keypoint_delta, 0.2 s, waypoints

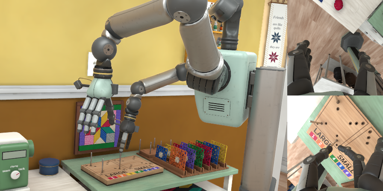R -70 514 1669, -18 95 -26, -1 26 97, 13, tips 0 -16 144, 23 103 129, 0 15 146, -23 103 129. L -118 253 1070, 0 100 0, 41 0 91, 126, tips 0 76 145, 23 -74 147, 0 -74 147, -23 -74 147. Base. Camera 635, 1 14 99, 100 -8 0

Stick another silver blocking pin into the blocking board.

R502517501499500496499502505t500500500i500500500m500500500r500500501 L501500500499500499499500499 B500500500
